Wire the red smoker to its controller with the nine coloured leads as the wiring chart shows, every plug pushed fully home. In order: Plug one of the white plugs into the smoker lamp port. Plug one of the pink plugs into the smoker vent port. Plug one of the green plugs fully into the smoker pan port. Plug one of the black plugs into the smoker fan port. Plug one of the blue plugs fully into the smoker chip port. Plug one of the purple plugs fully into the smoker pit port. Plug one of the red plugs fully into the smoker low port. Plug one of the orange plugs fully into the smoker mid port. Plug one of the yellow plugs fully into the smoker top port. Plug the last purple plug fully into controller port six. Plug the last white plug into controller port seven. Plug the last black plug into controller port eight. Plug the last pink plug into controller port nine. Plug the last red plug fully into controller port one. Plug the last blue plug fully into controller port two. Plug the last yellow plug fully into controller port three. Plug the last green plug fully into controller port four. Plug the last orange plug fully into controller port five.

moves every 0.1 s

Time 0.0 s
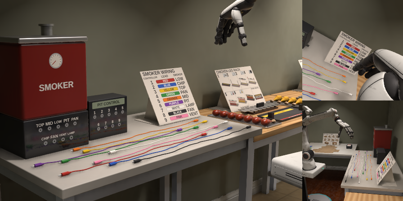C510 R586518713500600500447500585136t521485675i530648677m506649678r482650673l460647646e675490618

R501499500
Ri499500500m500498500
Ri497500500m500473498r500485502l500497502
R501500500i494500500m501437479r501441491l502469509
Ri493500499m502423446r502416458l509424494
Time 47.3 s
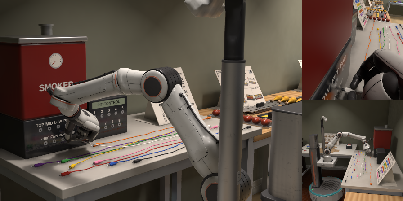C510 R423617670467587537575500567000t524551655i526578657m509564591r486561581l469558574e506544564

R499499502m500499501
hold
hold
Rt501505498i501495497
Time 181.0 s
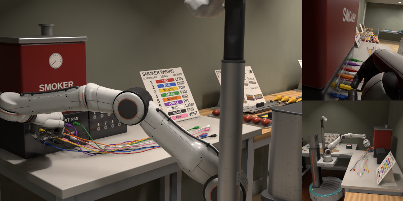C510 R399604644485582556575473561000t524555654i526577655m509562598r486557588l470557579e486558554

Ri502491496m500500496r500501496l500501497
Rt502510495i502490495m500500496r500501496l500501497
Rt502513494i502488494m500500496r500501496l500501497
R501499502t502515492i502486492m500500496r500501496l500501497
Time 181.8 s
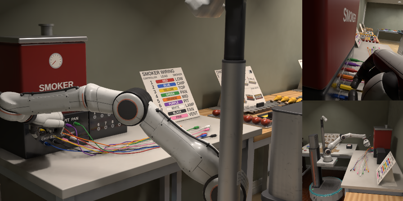C510 R399604644485582556575473560000t523556654i526577656m509564589r486560580l469559572e485559555

R497498505
R497499505r500501499
R498500504
R498500504
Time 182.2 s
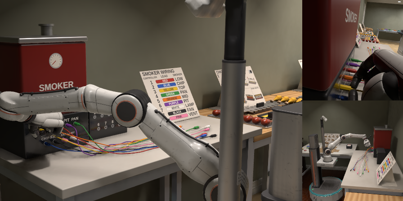C510 R398604645485581556575473560000t523556654i527577656m509564589r486561580l469559572e484560555

R497499504
hold
hold
R499499502t505521488
R501499501t504514492i502486492m500499504r500499502l501499502
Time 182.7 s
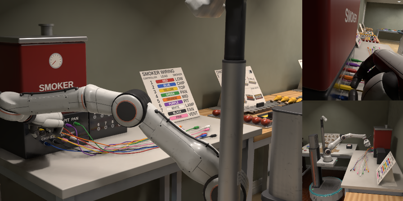C510 R398604645484581556575473560000t523556654i527577656m509564589r486561580l469559572e485560555

R501499500t502502498i500499498m500497510r500499506l501497508
R501499500499500499500t501493501i498508501m500499509r500495510l501498508
R502496499t502491501i499509501m500500506r500497510l501498509
R504492496t501491501i498509501m500500503r500499507
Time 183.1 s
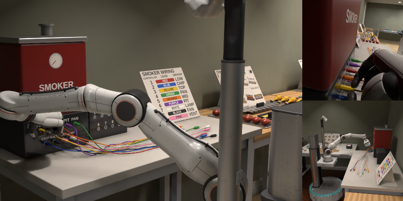C510 R398603645485582556575473561003t525549655i525585656m509562599r486556591l470556582e485560555

R506486490t500496500i499504500m500500503r500500503l500499504
R509481485i500500501m500500503r500500502
R518480479t500501500i500498500m500500503
R528483475500502500500m500500503
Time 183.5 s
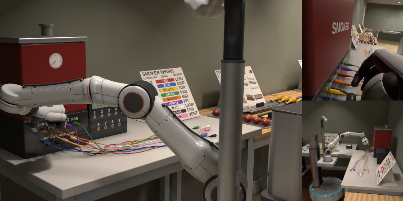C510 R404596637485582556575473560006t524547654i525587657m509562602r486557593l469555585e490553552

R540488479498505501500m500500503
R547495487496509502500m500500503
R552499493495512503500
R553500495495513502500
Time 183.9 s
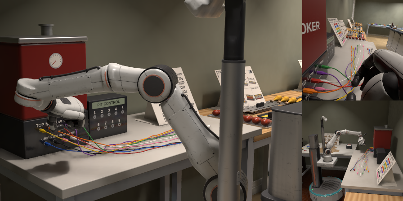C510 R424594631488583554583479551005t524547654i525586657m509561605r486557594l469555585e504541548

R554500497495514502500
R553501497495514502500
R554501497495514502500
R553501497495514502500
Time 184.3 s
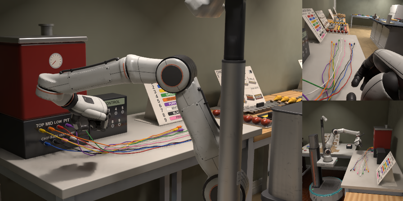C510 R447595629494586550592486536005t524547654i525586657m509561605r486557594l469555585e516533546

R554501498495514502500
R554501498495514502500
R554501497495514502500
R554501497495514502500
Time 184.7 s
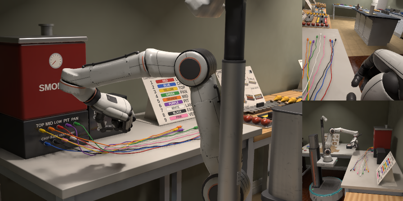C510 R470596627499589545598492518005t524547654i525586657m509561605r486557594l469555585e529529544

R554501497494514502500
R554501497494514502500
R553501498495514501500
R553501498496513501500
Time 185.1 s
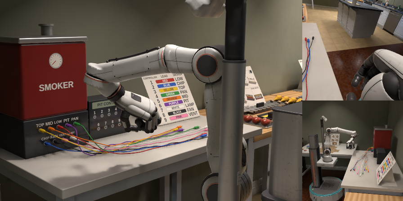C510 R494597625503592538600497500005t524547654i525586657m509561605r486557594l469555585e541526540

R551501497496513502500
R546501497496512502500
R539501498496510501500
R530501499497508500500
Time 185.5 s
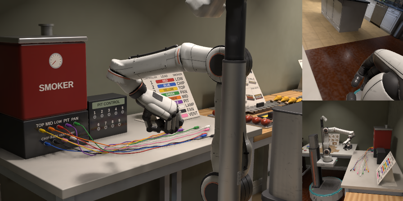C510 R512598623504594533599501485005t524547654i525586657m509561605r486557594l469555585e550525535

R520501499498506499500
R512500500498504499500
hold
R502500501
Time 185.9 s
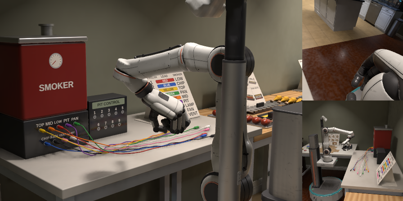C510 R516598623506595530598500480005t524547654i525586657m509561605r486557594l469555585e552525534

hold
hold
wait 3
R499500500
hold
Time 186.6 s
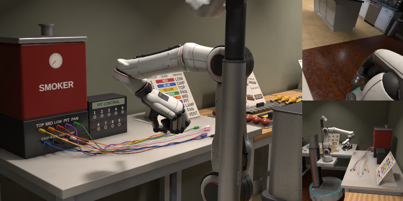C510 R516598623506595530598500480005t524547654i525586657m509561605r486557594l469555585e551525535

hold
R501499500
hold
B502498500
B507493500
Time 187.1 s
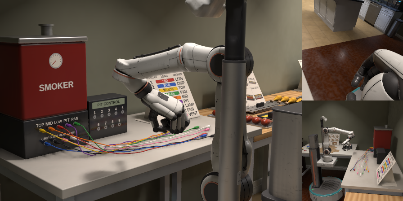C510 R516598623506595530598500480005t524547654i525586657m509561605r486557594l469555585e551525535

B514485500
B521476500
B527469500
B533463500
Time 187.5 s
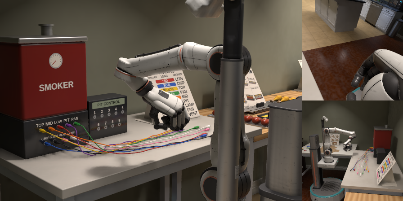C510 R517598636506595531598500480005t524547654i525586657m509561605r486557594l469555585e552525548

B537458500
B541454500
B542452500
B544450500
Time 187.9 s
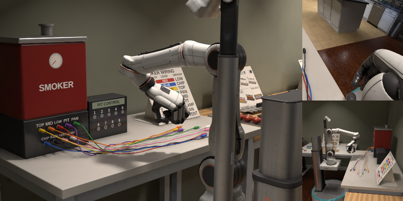C510 R520598662506595530598500480005t524547654i525586657m509561605r486557594l469555585e555525574

B544451500
B543452500
B539456500
B535460500
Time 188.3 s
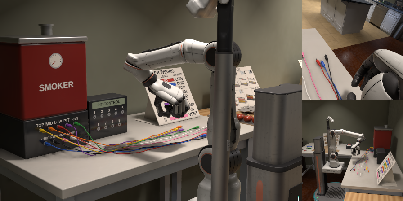C510 R523598691506595530598500480005t524547654i525586657m509561605r486557594l469555585e557525602

B531465500
B525471500
B519478500
B512487500
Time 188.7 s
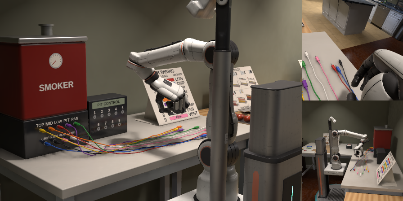C510 R524598708506595530598500480005t524547654i525586657m509561605r486557594l469555585e559525619

hold
hold
hold
hold
